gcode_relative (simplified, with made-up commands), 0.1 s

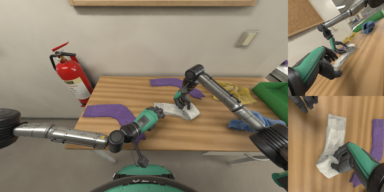R 441 -238 854, -36 -49 -79, 47 63 -61, 21, tips 15 29 125, 21 65 125, 4 64 125, -12 65 121, -28 67 110. L 343 -69 884, 39 -46 -79, -53 59 -61, 44, tips 15 -17 125, 21 -76 125, 4 -76 125, -13 -76 121, -28 -79 109. Base. Head 0 43. Camera 126 0 1316, 66 0 -75, 0 -100 0

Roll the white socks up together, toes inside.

T1 G91 G1 X2.0 Y2.8 Z4.3 A0.9 B-1.0 C0.0 S27.5
T1 M100 (thumb) 0.0 -1.0 0.3
T1 M100 (middle) 0.0 1.1 0.0
T1 M100 (ring) 0.0 1.2 0.0
T1 M100 (little) 0.0 1.0 0.0
T2 G91 G1 X0.0 Y0.0 Z0.0 A0.0 B0.0 C0.0 S43.9
